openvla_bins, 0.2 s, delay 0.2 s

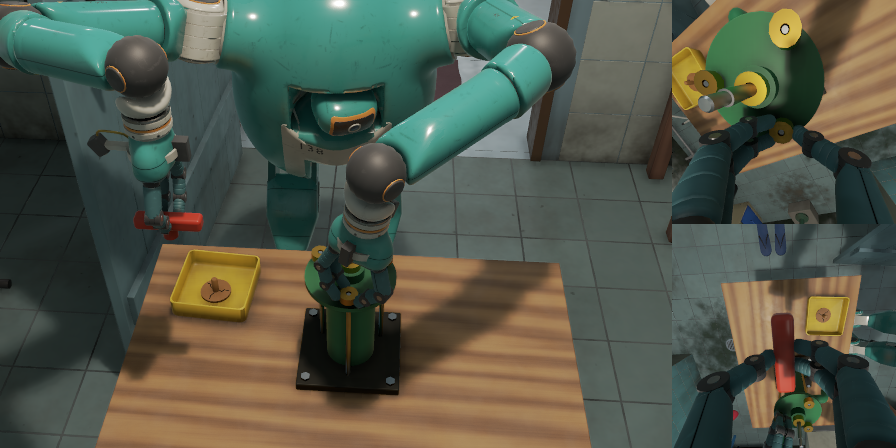R -229 -10 1123, 1 74 67, 7 -67 74, 15, tips 0 -16 144, 12 16 145, -12 16 145. L 20 97 1155, -12 67 73, 81 49 -32, 16, tips 0 16 143, 12 -17 145, -12 -16 145. Base. Camera 1049, -1 -74 -67

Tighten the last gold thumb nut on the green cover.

128 128 128 128 128 128 1 128 128 128 128 128 128 128 128 128 127 128 128 129 195 191 1 128 126 126 128 130 126 128 131 126 128 128 128
